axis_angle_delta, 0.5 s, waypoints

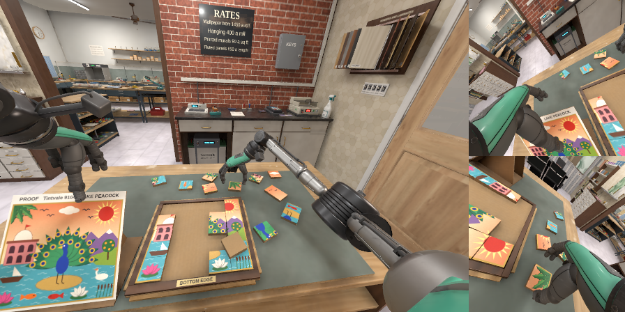R 650 -246 57, -1 2 -100, 46 89 1, 72, tips 15 3 125, 24 90 126, 6 91 125, -10 41 65, -22 39 59. L 514 148 249, -1 0 -100, -100 0 1, 94, tips 15 8 124, 23 -102 125, 7 -101 125, -10 -40 66, -21 -39 59. Base. Camera 148 -34 466, 82 -34 -47, -36 -93 5

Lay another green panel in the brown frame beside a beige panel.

right position: 0.5 -1.2 -1.3; rotation: -0.68 -0.61 -0.41 1.2; gripper: 7.3; thumb: 0.0 0.0 0.0; index: 0.0 0.0 0.0; middle: 0.0 0.1 0.0; ring: 0.0 0.0 -0.1; little: 0.0 0.0 0.0
left position: 0.0 0.0 0.0; gripper: 9.4; thumb: -0.1 0.0 0.0; index: 0.0 0.0 0.0; middle: 0.0 0.1 0.1; ring: 0.0 0.0 0.0; little: 0.0 0.0 0.0
base: 0.0 0.0 0.0
